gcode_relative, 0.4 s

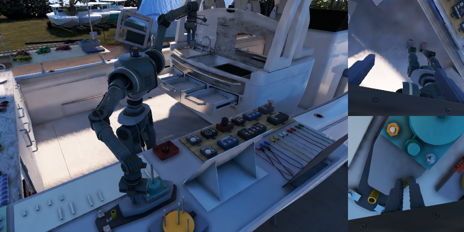R 337 -701 74, 0 0 -100, 98 19 0, 12. L 312 276 536, 0 0 -100, 0 -100 0, 110. Base. Camera 689 -1257 865, -27 82 -51, 95 31 0

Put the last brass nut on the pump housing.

T1 G91 G1 X8.7 Y9.9 Z30.0 A0.1 B0.0 C8.2 S7.3
